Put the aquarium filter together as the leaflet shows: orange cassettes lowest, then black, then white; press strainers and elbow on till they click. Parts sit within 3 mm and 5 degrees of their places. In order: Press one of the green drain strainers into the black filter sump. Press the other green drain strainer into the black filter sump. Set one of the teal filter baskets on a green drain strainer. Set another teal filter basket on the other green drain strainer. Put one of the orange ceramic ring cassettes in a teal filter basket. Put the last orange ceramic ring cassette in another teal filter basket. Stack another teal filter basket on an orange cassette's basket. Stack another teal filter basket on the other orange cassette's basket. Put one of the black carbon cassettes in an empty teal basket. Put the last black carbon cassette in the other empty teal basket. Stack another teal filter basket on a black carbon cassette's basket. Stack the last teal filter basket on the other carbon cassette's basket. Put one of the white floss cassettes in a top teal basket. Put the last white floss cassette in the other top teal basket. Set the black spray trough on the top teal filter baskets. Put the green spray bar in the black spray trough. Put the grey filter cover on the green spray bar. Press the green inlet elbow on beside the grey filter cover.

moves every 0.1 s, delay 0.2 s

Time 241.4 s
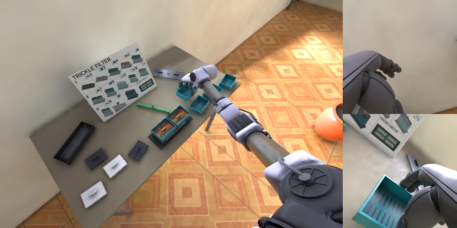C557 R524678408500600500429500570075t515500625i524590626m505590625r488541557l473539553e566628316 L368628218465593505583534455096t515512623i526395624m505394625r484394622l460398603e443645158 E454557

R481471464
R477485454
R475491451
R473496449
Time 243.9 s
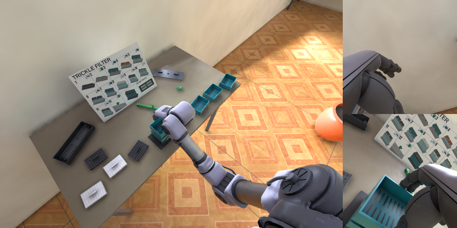C557 R490670343500600501427500569075t515500625i524590626m505590625r488542556l472539551e552655268 L368628218465593505583534455096t515512623i526395624m505394625r484394622l460398603e443646158 E454557

R500505500
R500504500
R501503500
R500501500
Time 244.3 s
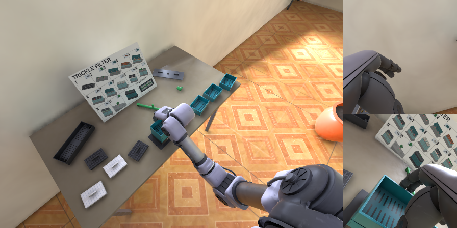C557 R490672343500600501427499569075t515500625i524590626m505590625r488542556l472539551e553655267 L368628218465593505583534455096t515512623i526395624m505394625r484394622l460398603e443645158 E454557

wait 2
Rt501512501i500494500m500494499
Rt500501500i500501500m500500501
Rt500499500m500501500
hold
R500500500t500500501i500501500m500501499
Rt500499500m500501500
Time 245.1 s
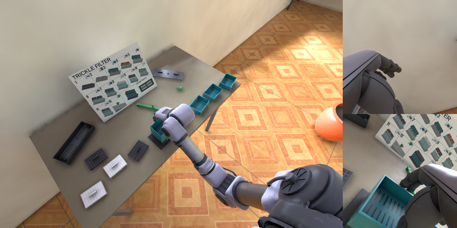C557 R490673343500600502427499569078t515498625i525591626m505591626r488542556l472539551e553655267 L368628218465593505583534455096t515512623i526395624m505394625r484394622l460398603e443646158 E454557

Rt500496500i501505500m500505500
Rt500492498i501509500m500510500r500499505l500499504
Rr500498506l501498505
Rt500497499r500498506l500498505
Ri500501500r500499505l500499504
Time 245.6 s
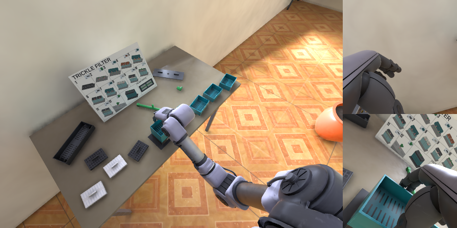C557 R490673343500600501427499569089t515493624i525598626m505597625r488541557l473539552e553655267 L368628218465593505583534455096t515512623i526395624m505394625r484394622l460398603e443646158 E454557

Rt500501501l500500503
Rt500502501
Rl500500501
Rr500500501
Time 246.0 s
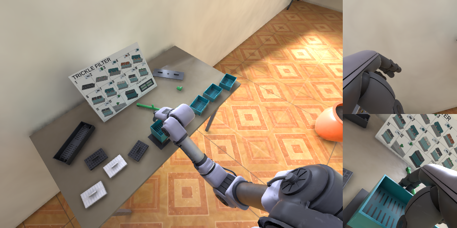C557 R490673343500600502427499569096t515490624i526602626m505602625r489540565l473537558e553655267 L368628218465593505583534455096t515512623i526395624m505394625r484394622l460398603e443645158 E454557

hold
R500496500
R500489500
R503480502
R507472506
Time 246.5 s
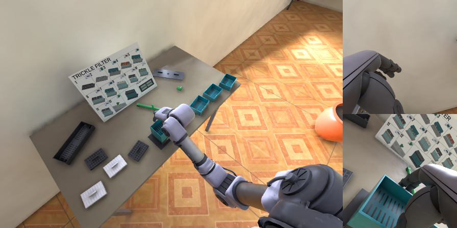C557 R490673343500600501427499569095t515492624i526602626m505602625r489540566l473537559e553655267 L368628218465593505583534455096t515512623i526395624m505394625r484394622l460398603e443645158 E454557

R517475515500499500500
R530485526500498500500
R540495534499497500500
R543501537499497500500
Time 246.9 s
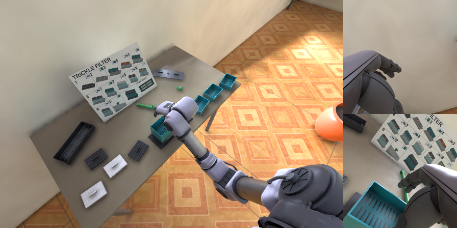C557 R493663346500600502427499569095t515492624i526602626m505602625r489540566l473537559e556653274 L368627218464593505583534455096t515512623i526395624m505394625r484394622l460398603e443645158 E454557

R543504537499497500500
R543506537499497500500
R544507538500497501500
R543509538500497501500
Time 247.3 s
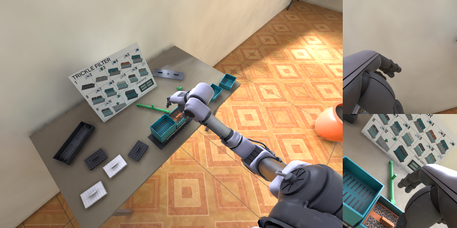C557 R510663360501600501424500565095t515492624i526602626m505602625r489540566l473537559e585642293 L368628218465593505583534455096t515512623i526395624m505394625r484394622l460398603e443645158 E454557

R543512537500497501500
R542514536500497500500
R539517534500497500500
R533521529500498500500
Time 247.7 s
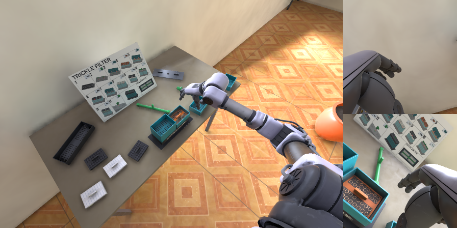C557 R527666376500600500421500562095t515492624i526602626m505602625r489540566l473537559e605623304 L368628218465593505583534455096t515512623i526395624m505394625r484394622l460398603e443645158 E454557

R524524522500498500500
R515525513
R508523506
R503517502
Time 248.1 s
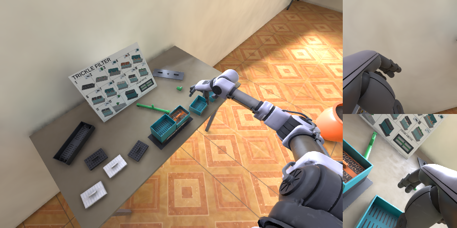C557 R542674388500600500419500559095t515492624i526602626m505602625r489540566l473537559e606619307 L368628218465593505583534455096t515512623i526395624m505394625r484394622l460398603e443645158 E454557

R500510501501499500500
R500504500
R500501500500500500500
hold
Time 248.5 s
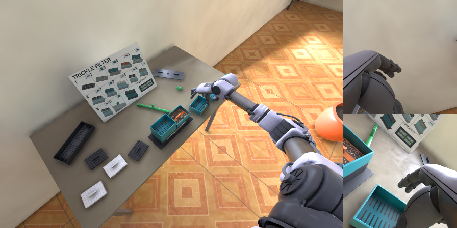C557 R544682390500600500418500558095t515492624i526602626m505602625r489540566l473537559e602623306 L368628218465593505583534455096t515512623i526395624m505394625r484394622l460398603e443646158 E454557

hold
R500507500t500501500m500499500
R500515501t500506502i500497501m500496501r500501499
R500520501t500501500i500499500m500498500r500501500
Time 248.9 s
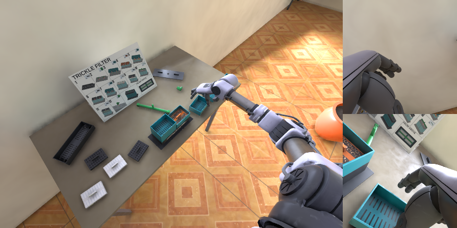C557 R544682390500600500418500558095t515492624i526602626m505602625r489540566l473537559e602623306 L368628218465593505583534455096t515512623i526395624m505394625r484394622l460398603e443646158 E454557

R500517500t500503501i500499500m500498500
R500513500t500508501i500497500m500496500r500500498l500501498
R500508500t500499500i500501500m500501500r500499500l500500501
Ri500501500m500502500l500500501
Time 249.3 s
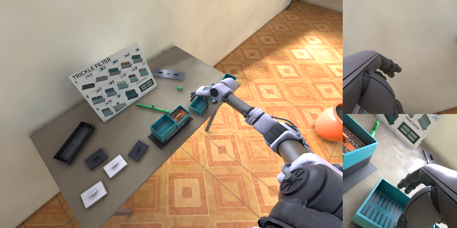C557 R544689390500600500418500558090t515495625i525600626m505599625r489541566l473537559e598627305 L368628218464593505583534455096t515512623i526395624m505394625r484394622l460398603e443646158 E454557

R500501500r500500501
hold
Ri500500499
Rm500498500
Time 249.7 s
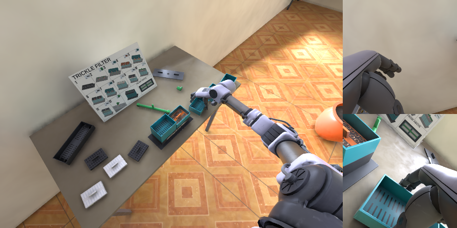C557 R544691390500600500418500558090t515494625i525600626m505600625r489540566l473537560e597628305 L368628218465593505583534455096t515512623i526395624m505394625r484394622l460398603e443646158 E454557

Rt500502500i500497500m500495500
Ri500495500
Rt500502499i500495500m500495500
Rt500502499i500496500m500495500
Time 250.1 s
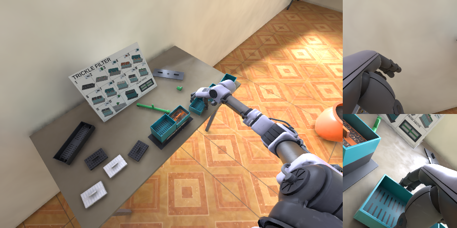C557 R544691390500600500418500558086t515495625i525598626m505596625r489540566l473537560e597628305 L368628218465593505583534455096t515512623i526395624m505394625r484394622l460398603e443646158 E454557

Rt500503500i500495500m500495500
Rt500505500i500495500m500495500
Rt500503500i500496500m500499500
Rt500506501i500499500m500498500
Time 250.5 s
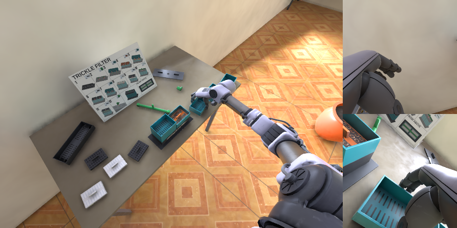C557 R544691390500600500418500558078t515498624i525591625m505591625r489540566l473537560e597628305 L368628218465593505583534455096t515512623i526395624m505394625r484394622l460398603e443645158 E454557

Rt501516501i500494500m500493499r500500498l500500498
Rt501525501i499489501m500488499r500500497
Rt501526500i499487501m500487499r500500497l500500497
R500499500t501526499i499486500m500486498r500500497
R500493500r500500497l500500498
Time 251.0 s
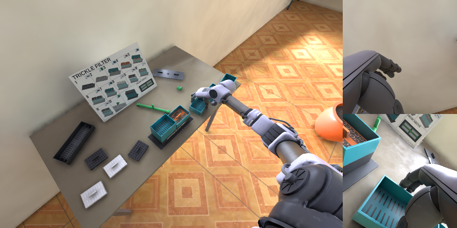C557 R544691390500600500418500558075t515500625i524590625m505590625r489540564l473537558e597628305 L368628218465593505583534455096t515512623i526395624m505394625r484394622l460398603e443645158 E454557

R500483500r500500497l500500498
R500470501r500501497l500500498
R499459500500501500500
R495451496500503500500t502527499i499488500r500501498l500501498
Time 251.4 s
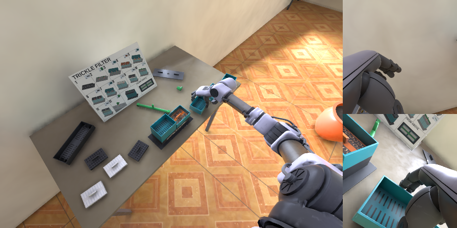C557 R544686390500600500418500558074t514500624i524589626m505590625r489540560l473538555e599626305 L368628218465593505583534455096t515512623i526395624m505394625r484394622l460398603e443645158 E454557

R487449489499504500500
R475459480499504500500m500487499r500501498l500501498
R463471471499504500500
R457487466500504500500
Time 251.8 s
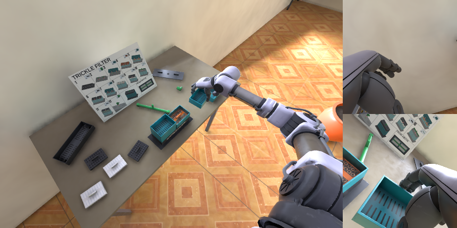C557 R540667387501600500421500561074t514500624i524590626m505590625r488542557l473538553e608615308 L368628218465593505583534455096t515512623i526395624m505394625r484394622l460398603e443645158 E454557

R454496464500504501500r500501499l500501499
R457502467500504501500
R463506472500504500500
R471510478
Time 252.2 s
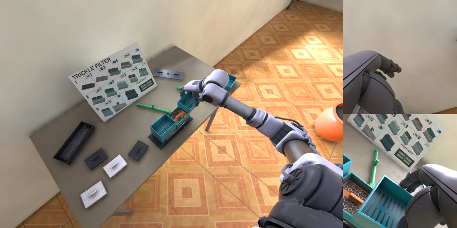C557 R522661373500600500425500566074t514500624i524590626m505590625r488543556l472539551e603624304 L368628218464593505583534455096t515512623i526395624m505394625r484394622l460398603e443646158 E454557

R477513482499502500500
R487513490
R495511496
R499506499
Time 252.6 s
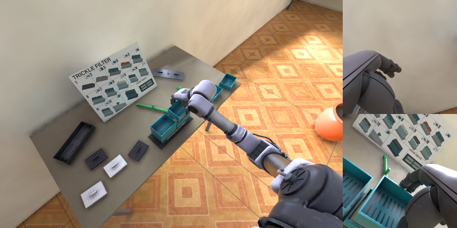C557 R511666364500600499428500569074t514500624i524590626m505590625r488543555l472540551e586641295 L368628218464593505583534455096t515512623i526395624m505394625r484394622l460398603e443646158 E454557

Rt503526499l500501500
hold
hold
R500503501
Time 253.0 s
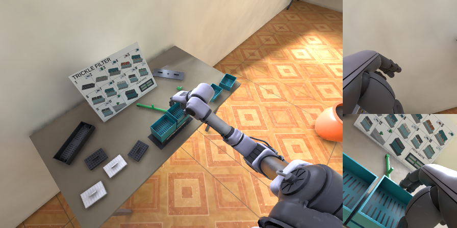C557 R510668364500600499428500569074t515500624i524590626m505590625r488543555l472540551e583643292 L368628218465593505583534455096t515512623i526395624m505394625r484394622l460398603e443646158 E454557

R500505502501500500500
R500506501
R500506500
R500506500
